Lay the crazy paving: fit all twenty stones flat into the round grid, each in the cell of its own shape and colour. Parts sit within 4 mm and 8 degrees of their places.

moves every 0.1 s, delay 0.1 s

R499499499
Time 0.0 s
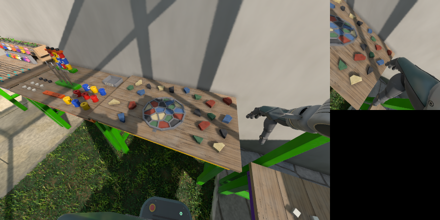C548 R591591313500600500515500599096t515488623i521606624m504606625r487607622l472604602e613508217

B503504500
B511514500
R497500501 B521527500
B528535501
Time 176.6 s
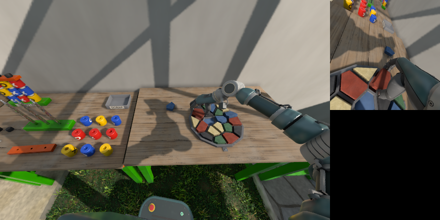C548 R552622360500600500412500548064t515508624i524587626m506587625r490543556l478542551e609568278

R499502500t501527496i499487499e499499502
R499506500e499500501
R500509500t502528496i499486499m499486498
R500510500t502526497i499487500m499487498
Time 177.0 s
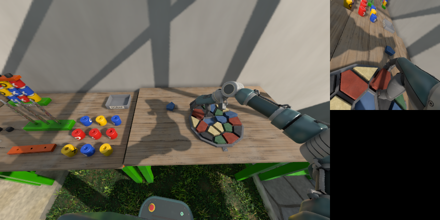C548 R552624360500600500412500548064t515508624i524587625m506587625r490543556l478542551e609569278

R499510499t502524497i499488499
R498509499t501518499i499491500m500491499
R499506499t500506500i500497500m500497500
R499504499t499500500i500501500m500501500
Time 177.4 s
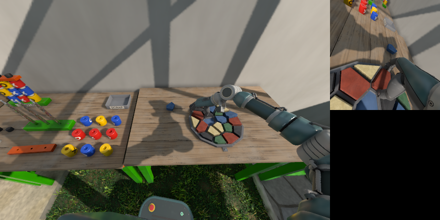C548 R552629360500600500412500548065t516507625i523587625m506587625r490543556l478542551e609571278

hold
Rt500501500
Rt500506500i500497500m501497500r500497510l501497508
Rt501513499i500494500m500493499r500497508l501497506
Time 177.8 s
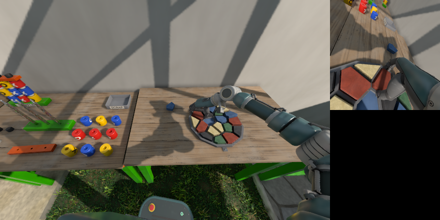C548 R552629360500600500412500548067t515506625i523588625m506588625r490542558l479541553e609571278

Rt501521498i500490500m500490499r500499503l500499502
Rm500490499r500500497l500500498
R499499499500500500500t500510500i500495500m500495500r500500499l500500499
Rt500499500i499500500m500501500r500500502l500500501
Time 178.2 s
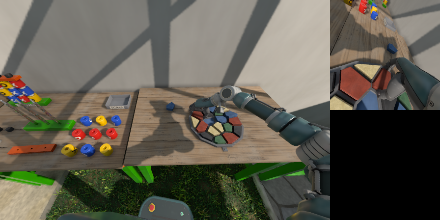C548 R552629360500600500412500548065t515507624i524588625m506588625r490540561l478539555e609571278

R499497499t500498500i500501500r500500502
R499493500t500498500i500502500m500502500
R499487500t500498500i500503500m500502500
R498483500t500497500i500503500m500503500
R493481502m500502500r500500502l501500501
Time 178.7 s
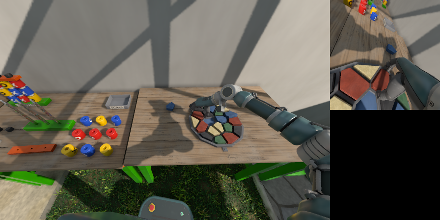C548 R552626360500600500412500548071t515505624i524590625m506590625r490540563l478539556e609569278

R484482507500498500500l500500502
R469487514500496500500t500505500i500495500m500495500r500500503l500500503e482496523
R453494522500494500500e469498535
R441498527500492500500t500505500i500495500m500495500e457501542
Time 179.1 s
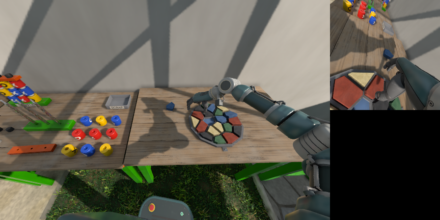C548 R543619365500600500410500544069t515505624i524589625m506589625r490540565l478539559e602567287

R435501530500491500500t500505500l501500500e447502544
R439505528500492500500t500513499i500494500m500494499r500500498l501500498
R447509524501493500500t500503500i500498500m500498500r499500500l501500500
R462512516501495500500t500496500i500501500m500501500r500500501l500500501
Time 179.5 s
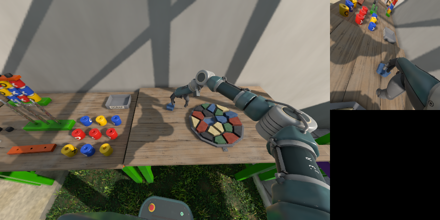C548 R518621377500600499406500533053t515515624i524583625m506583625r490540565l479539558e580569302

R478511509501497500500i500502500r500500501
R491507503
R497503500
hold
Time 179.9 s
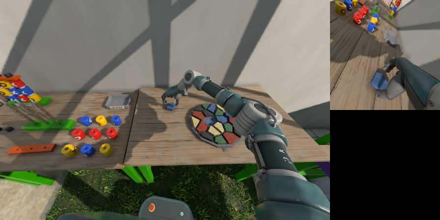C548 R510625380500600500404500529061t515509624i524585625m506585625r490540566l479539560e573571305

hold
hold
R498503499
R498507498t500502500i500498500m500498500
R499510498500500499500t500506500r500500499l500500499
